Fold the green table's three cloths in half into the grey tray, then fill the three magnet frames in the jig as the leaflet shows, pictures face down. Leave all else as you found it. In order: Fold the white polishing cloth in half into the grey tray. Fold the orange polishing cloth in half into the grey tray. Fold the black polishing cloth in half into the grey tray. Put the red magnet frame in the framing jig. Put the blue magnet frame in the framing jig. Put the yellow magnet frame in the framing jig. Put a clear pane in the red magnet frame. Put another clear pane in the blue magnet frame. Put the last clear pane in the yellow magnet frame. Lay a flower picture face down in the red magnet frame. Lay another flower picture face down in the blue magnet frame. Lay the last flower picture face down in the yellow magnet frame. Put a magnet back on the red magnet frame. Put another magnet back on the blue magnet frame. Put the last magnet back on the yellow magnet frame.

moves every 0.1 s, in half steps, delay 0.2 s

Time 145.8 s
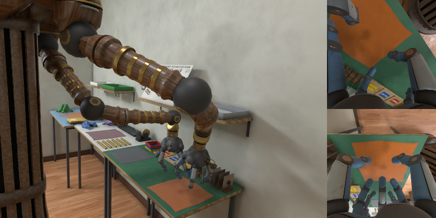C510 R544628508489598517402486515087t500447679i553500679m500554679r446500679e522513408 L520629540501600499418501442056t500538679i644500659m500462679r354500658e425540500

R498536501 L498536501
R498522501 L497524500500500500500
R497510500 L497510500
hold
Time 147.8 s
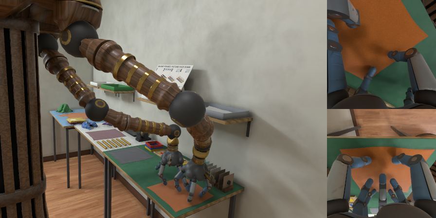C510 R544642509488598517402486515087t500447679i553500679m500554679r446500679e520520413 L521645541501600499418500442056t500538679i644500659m500462678r354500658e426543507

R498502501 Lm500499501
L497500500
R497500500
hold
hold
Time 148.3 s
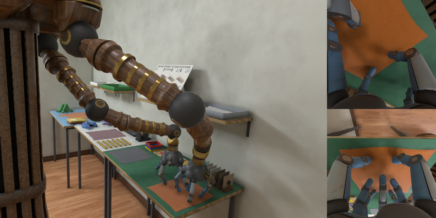C510 R544643510488598517402486515087t500447679i553500679m500554679r446500679e520520414 L521644541501600499418500442056t500538679i644500659m500462679r354500658e426543507

Lt500495500m500504500
Rt500499500 Lm500505500
L497502500t500495500
Lt500495500m500501500
L494502499t500495500
Lt500495500
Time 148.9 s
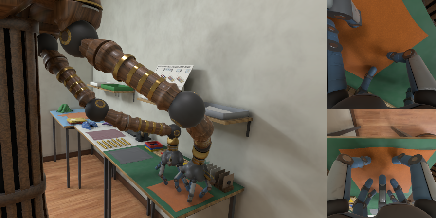C510 R544643510488598517402486515088t500446679i553500679m500554679r446500679e520520414 L521644541501600499418500442049t500533679i644500659m500464679r354500658e426543507

Lt500495500
Ri501501501 Lt500495500
Lt500497500
Lt500490495i500500499m500515494r502500501
Lt500481490i497500503m500528487r505500504
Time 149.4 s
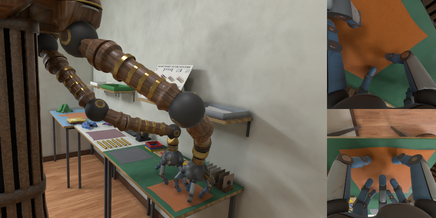C510 R544643509488598517402486515088t500446679i553500679m500554679r446500679e520520414 L521644541501600499418500442046t500528680i644500659m500463679r354500658e426543507

L497500500t500477486i493500505m500535481r508500506
Ri502500501 L497496500t500484491i492500506m500524487r508500506
R497498500500500500500 Lt500513509i507500494m500483511r495500496
Lt500513510m500483513
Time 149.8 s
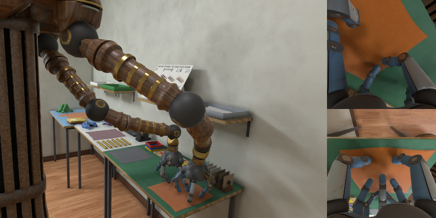C510 R544643509488598517402486515088t500446679i553500679m500554679r446500679e520520414 L521645541501600498418500442000t500507668i638500664m500491666r360500663e426543507

Ri502500500 Lt500507508m500487511
R497498500 Lt500493502i503500497
Lt500488501m500503501
Ri502500500 Lt500493499m500505500
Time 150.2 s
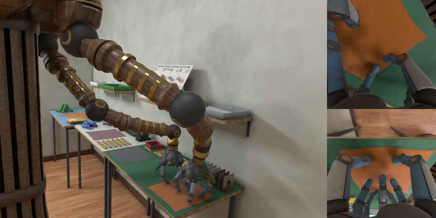C510 R544642509488598517402486515088t500446679i553500679m500554679r446500679e520520414 L521645541501600498418500442022t500518679i646500658m500476678r354500658e426543507

Lm500505500
Lm500505500
Ri501499500 Lm500506500
Lm500505500
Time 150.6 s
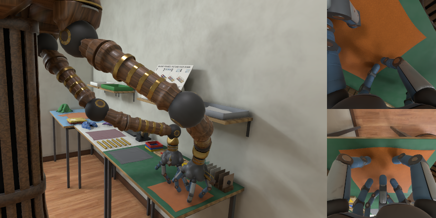C510 R544643509488598517402485515088t500446679i554501679m500554679r446500679e520520414 L521644541501600498418500442010t500510679i646500657m500481679r354500658e426542507

R497496500 Lm500503499
R497494500i500499500 L493498498t500491495i497500503m500515491r502500502
R497490500 L494494499t500500501i500500501m500503499r501500501
R497488500i499500500 L497490500t500498501m500502501r500500499
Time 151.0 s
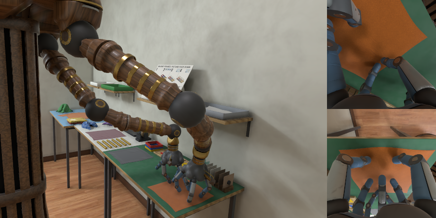C510 R544642509488598517402485515088t500446679i555500679m500554679r446500679e520520413 L521644541501600499419500442005t500510678i646500657m500484679r354500658e426543507

R498488501 L497488500t500499502i501500499r499500499
R497488502 L497488500t500496500m500503501
R496490501 L497490500t500498500m500505500
R497494500 Lt500499500m500506500
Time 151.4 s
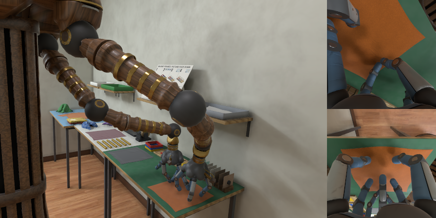C510 R544640509488598517402486515088t500446679i554500679m500554679r446500679e521519413 L521643541501600499419500442000t500507679i645500659m500488679r357500660e426543506

Lt500494496i499500500m500510494r500500499
Lt500497498i497500502m500505497r502500502
Li499500501r501500501
Lt500496498i501500499m500506497r500500499
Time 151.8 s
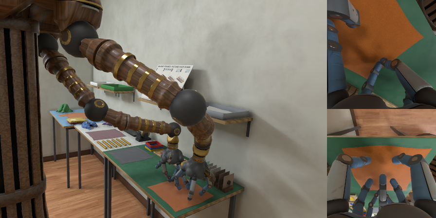C510 R544639509488598517402486515088t500446679i554500679m500554679r446500679e521518413 L521642541501600498418500442000t500506679i642500661m500491679r358500661e426542506

Rt500499500i501500500m500502500r498500500 Lt500497498i502500499m500505497r501500500
Rt500493500i507500500m500507500r493500500 L498496501t500503499i501500499m500499498r501500500
R497498502t500488500i512500500m500512500r488500500 Lt500521501i503500498m500481501r497500498
Rt500490500 Lt500534501i505500496m500467501r494500496
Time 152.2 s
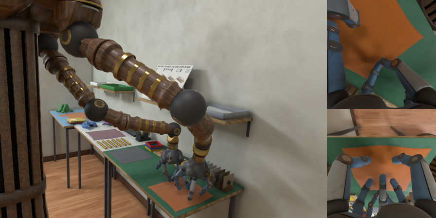C510 R544640509488598517402485515090t500445679i554500679m500555679r445500679e521518413 L521642541501600498419500442000t500507679i641500662m500491679r360500662e426542506

R497496502 L498498501t500533500m500465501r495500496
R497496502 Lt500520499m500477500
R496496505 L501496502t500509499i502500498r498500498
hold
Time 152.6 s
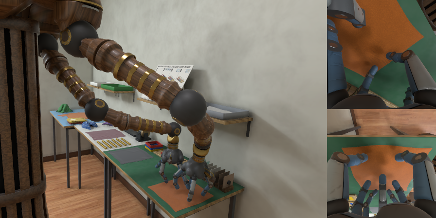C510 R544639510488598517402485515111t500435679i565500679m500565679r435500679e521518413 L521642541501600498418500442053t500537680i644500659m500464680r355500659e426542506

R497498502 Li503500497
R497498502 L498498501
hold
R497498502 L498498501
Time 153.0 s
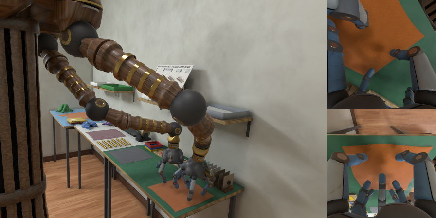C510 R544639511488598517402485515112t500434679i566500679m500565679r434500679e521518413 L521641541501600498418500442073t500546679i644500660m500453679r356500659e427542506

R495498504 L498498501
R495498504 L500498500
R498498504 L500498500
L498500501
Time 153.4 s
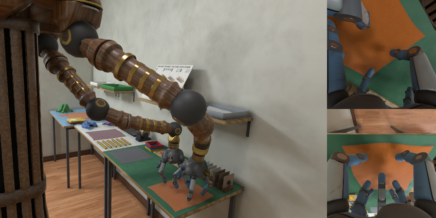C510 R543639511488598517402485515112t500434679i566500679m500565679r434500679e521519414 L522641541501600498419500442073t500546679i644500660m500453679r356500659e427542507

R497500502
R496500501
hold
hold
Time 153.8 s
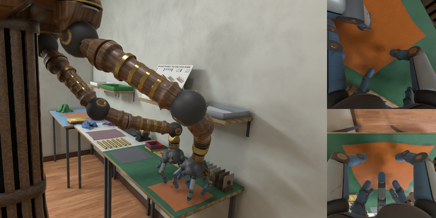C510 R543639512488598517402485515112t500434679i566500679m500565679r434500679e521519414 L522642541501600498418500442073t500546679i644500660m500453679r356500659e427541507

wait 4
R497500500 L498500501
R496504501 L498506501
R497508502 L497508500
R497510502 L497508500
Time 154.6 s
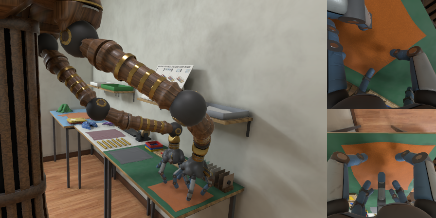C510 R543640512488598517402485515112t500434679i566500679m500565679r434500679e521519414 L522642541501600499419500442073t500546679i644500660m500453679r356500659e428542508

R497508502 L497504500
R497500500
R497496500 L496500501
R497500500 L496502501
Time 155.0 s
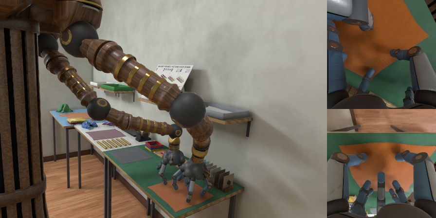C510 R543642512488598517402485515112t500434679i566500679m500566679r434500679e521520415 L522644541501600498418500442073t500546679i644500660m500453679r356500659e428542509

R498502501 L497504500
R498502501 L497504500
hold
R498504501
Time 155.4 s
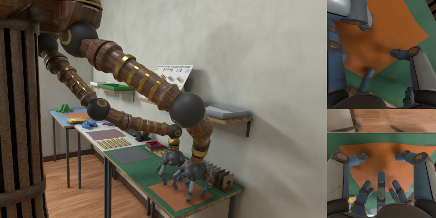C510 R543642512488598517402485515112t500434679i566500679m500566679r434500679e521521415 L522644541501600499419500442073t500546679i644500660m500454679r356500659e428542509

L497504500
hold
R496502501
Ri500499501
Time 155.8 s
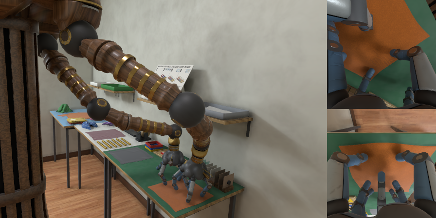C510 R543642512488598516402486515111t500435679i566500678m500565679r434500679e521521416 L522645541501600499419500442073t500546679i644500660m500454679r356500659e428542509

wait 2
Lt500496500i502500498m500504500r498500498
Lt500495500m500505500
Rt500499501
Lt500500499m500506500
Lm500506500
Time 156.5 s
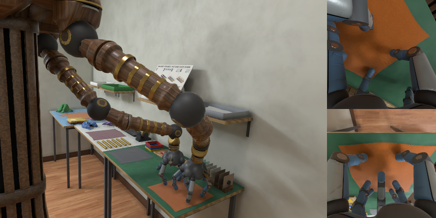C510 R543642512488598516402486515112t500434679i566500679m500566679r434500679e521521416 L522644541501600498419500442070t500545679i643500661m500456679r357500660e428542509

L497502500
Lt500493498m500509497r498500498
Rt500499500 L495504496t500483495i499500500m500522491r501500501
L496504498t500476490i495500504m500533483r505500504
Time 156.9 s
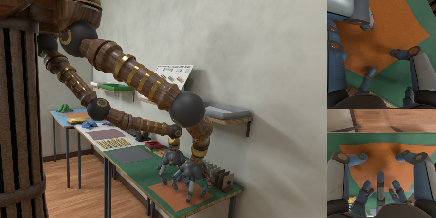C510 R543642512489598516402486516112t500434679i566500679m500566679r434500679e521520416 L523644542501600499419500442065t500544678i643500661m500459679r357500660e428542509

Lt500478491i493500506m500528485r508500506
L497500500t500486495i494500504m500517492r509500507
Lt500517509i500500499m500478513r502500502
R497498500500500500500t500499500 L497496500t500515510i512500490m500480515r490500491
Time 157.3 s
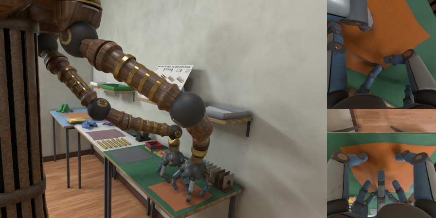C510 R543642512489598516402486515112t500434679i566500679m500566679r434500679e521520416 L522645541501600498419500442007t500518668i634500668m500492663r364500666e428542510

L498496501t500507507m500485512
Lt500492503i510500492
Lt500536508m501499503
Lt500574500m501502502
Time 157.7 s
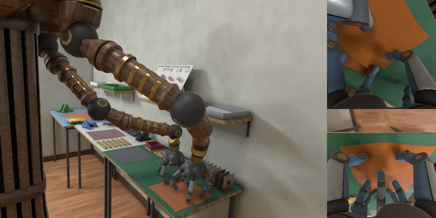C510 R543642512488598516402486515112t500434679i566500679m500565679r434500679e521520416 L522644541501600498418499442034t500529679i645500659m499476677r360500663e428542509

Rt500501500 Lm500503501
Lm500504500
Ri500500499 Lt500523495m500506499
Rt500499500 Lm500505500
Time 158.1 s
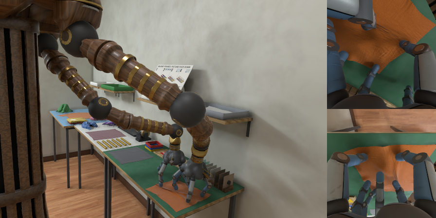C510 R543642512488598516402486516111t500435679i566500679m500566679r434500679e521520416 L523644542500600498419499442095t500593682i646500658m500478679r360500663e429541510

Lt500479500i498500502m500512494r495500496
Lt500466500i494500505m499525485r499500499
Lt500459498i493500506m500533477r504500503
Rt500499500 Lt500467497i492500506m500525483r508500506
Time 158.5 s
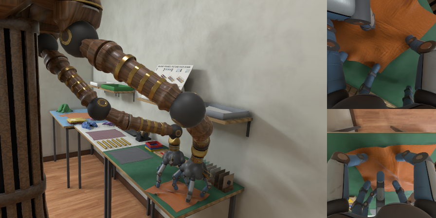C510 R543642512488598516402486515112t500435679i566500678m500566679r434500679e521520416 L522645541500600498418499442078t500588680i644500660m500490674r359500662e428542509

Ri500500501 Lt500477496i492500506m500516492r506500505
Lt500483496i492500506m500511499r503500502
Lt500487497i492500505m500512504r501500501
Lt500505503i512500490m500479522r485500488
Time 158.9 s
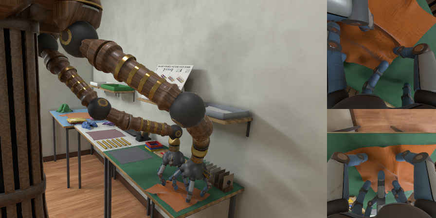C510 R543642512488598516402486516112t500434679i566500679m500565679r434500679e521520416 L522645541500600498419499442017t500553676i634500667m500516659r369500670e428542510

Lt500549504m500477518
Li513500490m500484510
Ri500499500 Lt500529503i500501500m500508494r498500498
Lt500495501i492500506m500526481r505500504
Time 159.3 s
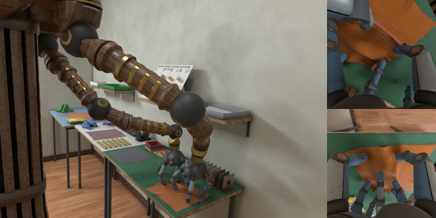C510 R543642512488598516402486515112t500434679i566500679m500566679r434500679e521520416 L523644542501600498419500442047t500569680i643500660m500502678r357500660e428542510

Lt500483501i492500506m500528477r508500507
Lt500482499i492500506m500521485r508500506
Ri500499499 Lt500482498i492500506m500508496r508500506
Lt500484497i492500505m500501501r508500506
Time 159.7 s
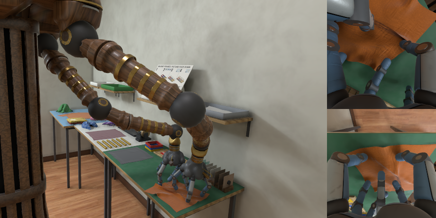C510 R543642512488598516402486515112t500434679i566500679m500566679r434500679e521520416 L522645541500600498418498442028t500576681i637500665m500528658r362500665e429541510

Lt500486497i492500505m499500500r508500505
Ri500501500 Lt500486497i492500505m500501500r508500505
Li492500505r504500503
Lt500496499i491500505r505500503
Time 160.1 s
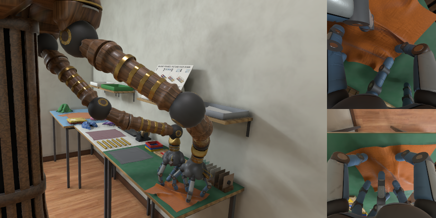C510 R543642512488598516402486515112t500434679i566499678m500566679r434500679e521520416 L522645541500600498419499442011t500560678i627500671m500530659r373500672e428541510

Lt500498500i492500504m500501498r503500502
Lr500500499
Li496500502m500499501r500500499
Li498500501m500496504r501500500
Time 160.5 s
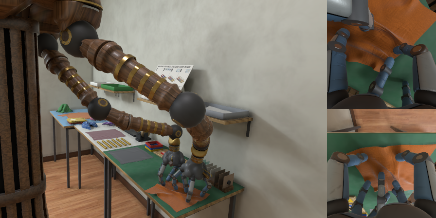C510 R543642512488598516402486515112t500434679i566500678m500566679r434500679e521520416 L522645541500600498419499442004t500558677i618500676m500534655r376500674e428542510

Lm500495505r505500503
Lr506500503
Lm500499500
hold
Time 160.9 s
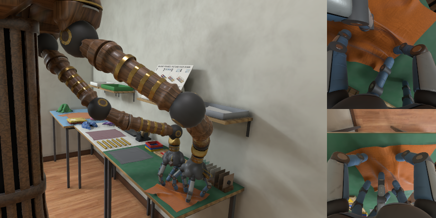C510 R543642512488598516402486515112t500434679i566500678m500566679r434500679e521520416 L522645541500600498419499442008t500558677i616500677m500530658r379500675e428542510

Lr503500501
Lm500498502
hold
hold
Lm500501499
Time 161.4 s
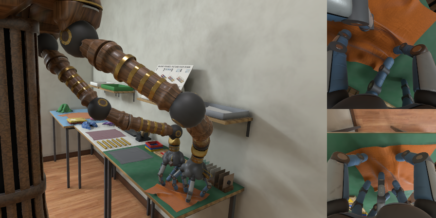C510 R543642512488598516402486515112t500434679i566500678m500565679r434500679e521520416 L522645541500600498419499442008t500558677i616500677m500530658r384500677e428542510

hold
hold
hold
hold
Lm500500501
hold
hold
Lm500501499
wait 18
L495486504t500505501i494500502m500493506r507500503
L494472505t500512502i491500504m500486512r509500504
L489464509t500515502i494500502m500482514r507500502
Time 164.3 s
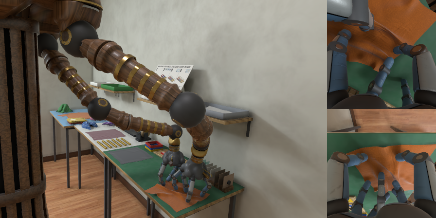C510 R543642512488598516402486515112t500434679i566500678m500566679r434500679e521520416 L522645541500600498419499442008t500558677i616500677m500530658r384500677e428542509

L485462517t500530501i530500483m500465520r470500482
L482466522t500525500i537500478m500448517r462500477
L480470526t500514499m500440506
L480476526t500500499m500455499
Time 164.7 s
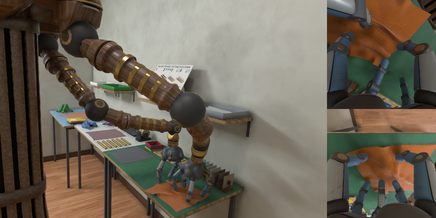C510 R543642512488598516402486515112t500434679i566500678m500566679r434500679e521520416 L521638544501600498418500442046t500576680i616500677m500510674r386500677e426542506

L482482522t500491499m500473496
L488490514t500487499i502500498
L494496505t500484500
Lt500485500
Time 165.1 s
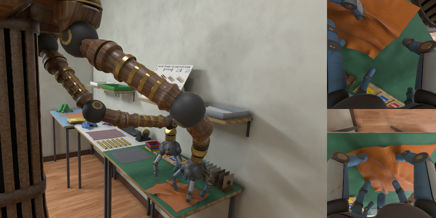C510 R543642512488598516402486515112t500434679i566500678m500566679r434500679e521520416 L517633549501600498418500442113t500585679i644500659m500453679r354500658e423544504

Lt500488500
Lt500488500
Lt500488500
Lt500488500
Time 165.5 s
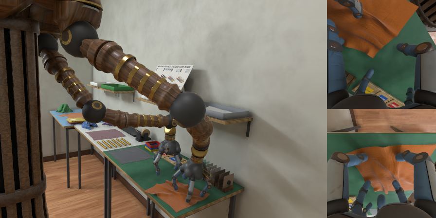C510 R543642512488598516402486515112t500434679i566500678m500566679r434500679e521520416 L517633550501600498418500442097t500567679i643500660m500450679r354500657e424544504

Lt500488500
Lt500494498i501500499m500510497r502500502
Lt500489496i498500502m500521493r507500506
Lt500499500i504500496m500498500r499500500
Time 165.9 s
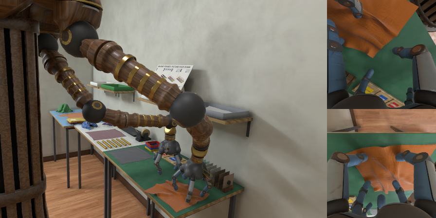C510 R543642512488598516402486515112t500434679i566500678m500566679r434500679e521520416 L517633550501600498419500442082t500552679i643500660m500450679r354500657e424544504

R497496500 L497498500500498500500i504500496m500491503r498500498
R497492500 L500498500500496500500
R497488500 L502498499500492500500t500501501i505500496
R497486500 L502498499500490500500i503500497
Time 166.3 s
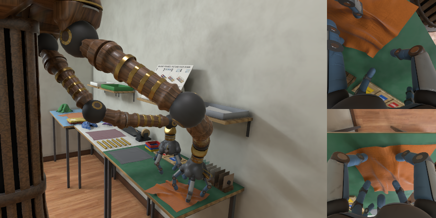C510 R543642512488598516402486515112t500434679i566500678m500566679r434500679e521520416 L517633549501600499419500441076t500549678i642500661m500453678r355500658e424544505

R497490500 L502498499i504500497
L500498500500498500500i501500499
L497498500
hold
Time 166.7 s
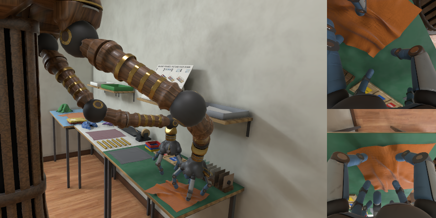C510 R543640512488598516402486515112t500434679i566500678m500566679r434500679e521519415 L518633549500600499422499437079t500550679i646500657m500451679r354500658e425543505

Li502500498
hold
R497494500t500506500i495500500m500495500r506500500 L499498498500496500500t500494500i502500498m500506500
R496490498t500511500i489500500m500489500r511500500 L502498499502490499500t500489500m500512500e513488500
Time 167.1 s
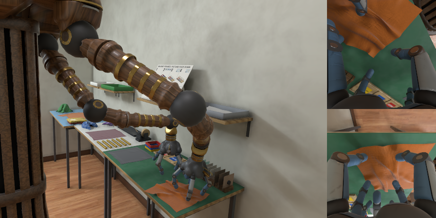C510 R543640512488598516402486515112t500434679i566500678m500566679r434500679e521519415 L518633549500600499422499437079t500550679i644500660m500451679r354500658e425543505

R495488494500502500500t500512500i488500500m500488500r512500500 L506498498502484499500t500488500m500513500
R493490491t500503499i495500499m500495499r505500499 L508498497500482500500t500488500m500513500
R493494491500502500500t500511497i484500497m500484496r517500496 L506500498500482500500t500488500i503500497m500513500
R493498491502504499500t500502500i498500500m500498500r502500500 L506500498500484500500t500488500m500513500
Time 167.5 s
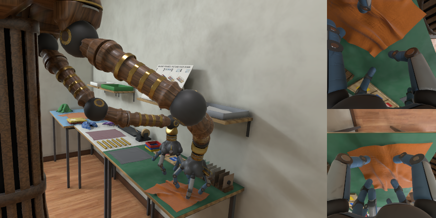C510 R542638511488598516402486516091t500445679i555500678m500555678r445500679e521518413 L519633549500600499429500429053t500537679i643500661m500463679r354500658e426541504

R491500489t500507499i492500499m500492499r511501498 L506500498500482500500t500488500m500513499
R490502487501502502500t500497501i505500502m500505502r499502501 L507498502503478500500t500493500m500506499
R489504489t500498501r502505501 L508498504503476500500t500493497i502493499m500511495r502500502
R490504490r504506500 L511500507501474502500t500498500i504490497m500502500r499500500
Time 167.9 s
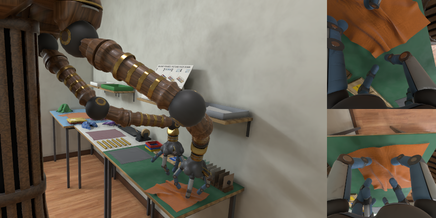C510 R542639509489598517403485519078t500450678i549500677m500548677r444495679e520519411 L521633547500600499437500423025t500522679i642510660m500477679r354500658e427540504

R488504491r510506500 L511500507500474500500t500497499i504489496m500504499r500500501
R487504493r515507499 L509498508501474502500t500490495i502487499m500513493r504500503
R485504494r518510498 L506496511501476502500t500499501i507486495m500500501r500500499
Rr521512498 Lt500499499i507485495m500502499r499500499
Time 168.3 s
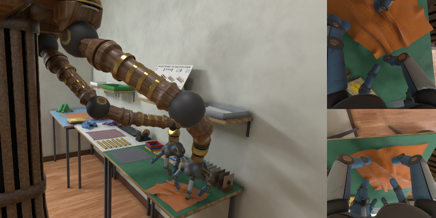C510 R542640508487598516404484521086t500447679i553500679m500552679r435490680e520519411 L522634546501600500443500418013t500517677i638515663m500484676r356500659e428539505

Rr522513497 Lt500494497i502485500m500509495r504500503
Rr524514497 Lt500501500i508484494m500498501r499500499
Rr524515497 Lt500496499i505484497m500505498r503500503
R487504493r524515496 Lt500493496i503483499m500510494r505500504
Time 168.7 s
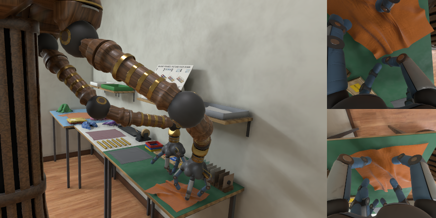C510 R542640509487598516404484522086t500447679i553500679m500553679r439492679e520520412 L522634546501600500443500418001t500512675i636517664m500491673r358500660e428539505

R487510493r524516496 Li499483502r508500506
R485516494r524516495 Lt500506504i512482492m500492505r496500497
R485518494r524515495 Lt500506504i511481493m500492505r498500499
R485516494r524513495 Lt500506504i516481489m500491506r493500495
